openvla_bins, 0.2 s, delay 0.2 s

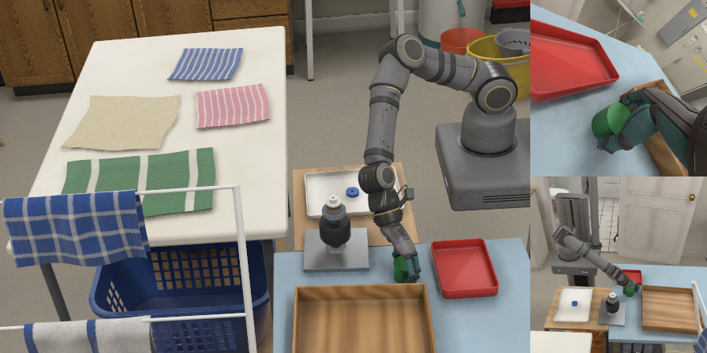R 309 207 1690, 10 80 59, 35 53 -77, 55, tips 13 4 105, 19 72 105, 3 71 106. Base. Camera 1221, -10 -80 -59

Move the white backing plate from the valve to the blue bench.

127 120 122 128 128 128 188 128 128 128 128 128 128 128 128 128 128 128 128
